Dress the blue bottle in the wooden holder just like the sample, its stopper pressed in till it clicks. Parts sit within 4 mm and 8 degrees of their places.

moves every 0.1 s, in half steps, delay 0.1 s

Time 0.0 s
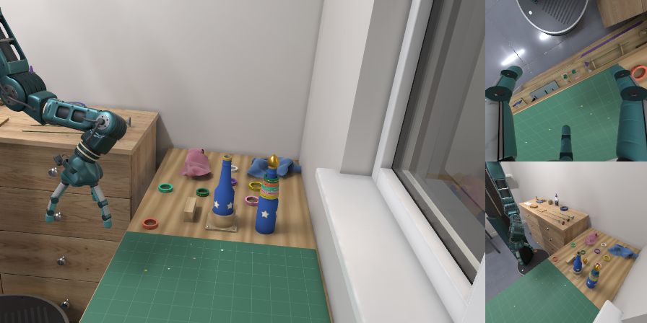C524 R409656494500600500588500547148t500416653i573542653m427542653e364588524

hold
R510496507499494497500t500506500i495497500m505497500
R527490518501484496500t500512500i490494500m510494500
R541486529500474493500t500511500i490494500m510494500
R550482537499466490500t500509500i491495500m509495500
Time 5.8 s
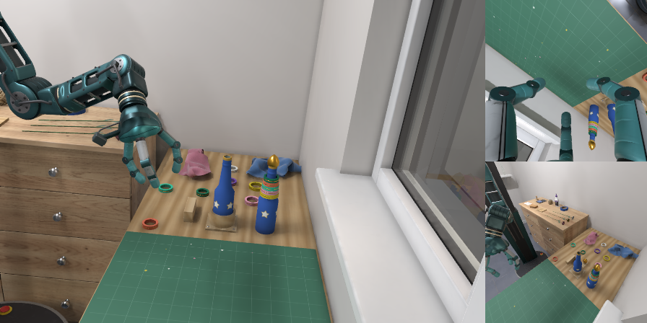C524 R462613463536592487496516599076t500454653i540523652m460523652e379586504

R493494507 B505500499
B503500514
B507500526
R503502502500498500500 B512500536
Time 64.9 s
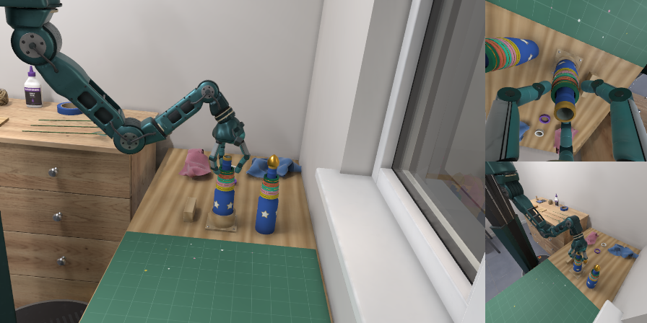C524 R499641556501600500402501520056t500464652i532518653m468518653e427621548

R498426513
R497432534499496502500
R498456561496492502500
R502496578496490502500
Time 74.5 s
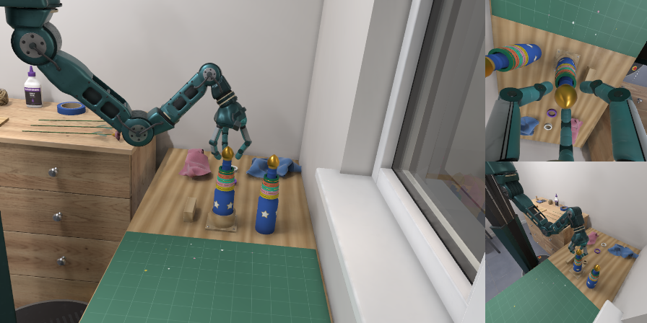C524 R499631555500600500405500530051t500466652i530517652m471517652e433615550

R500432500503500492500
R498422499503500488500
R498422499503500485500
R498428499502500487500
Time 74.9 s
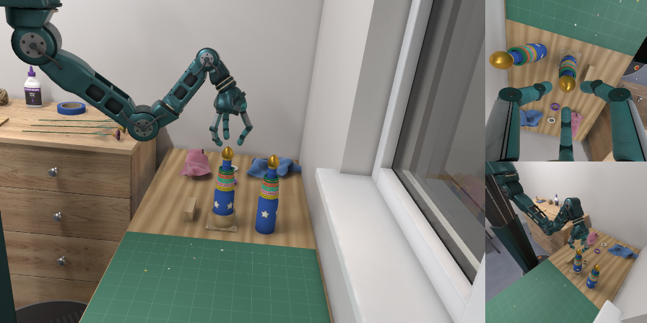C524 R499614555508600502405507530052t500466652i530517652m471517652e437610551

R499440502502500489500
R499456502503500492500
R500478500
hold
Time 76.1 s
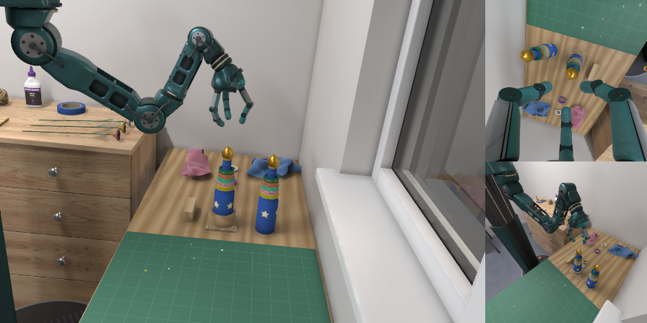C524 R499604555514599504405513530052t500466652i530517652m471517652e440606551

hold
hold
hold
hold
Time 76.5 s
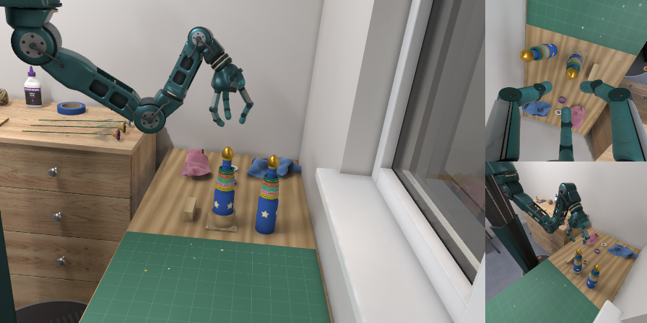C524 R499604555514599504405513530052t500466652i530517652m471517652e440606551

done
